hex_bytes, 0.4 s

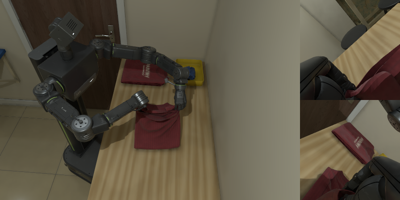R -54 1025 825, 0 100 -2, 2 2 100, 1, tips 12 30 106, 18 43 106, 3 45 105, -11 39 102, -24 40 92. L 156 1024 817, 0 100 -4, 3 4 100, 0, tips 13 -28 104, 17 -39 104, 2 -38 105, -11 -38 103, -23 -39 92. Base. Camera 1265, 0 76 65, 100 -1 0

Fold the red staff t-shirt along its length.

80E9698808597F7804FFF80080080080080080080080080080080080080080080080197987D89B80C7F8FFF800800800800800800800800800800800800800800800800800800
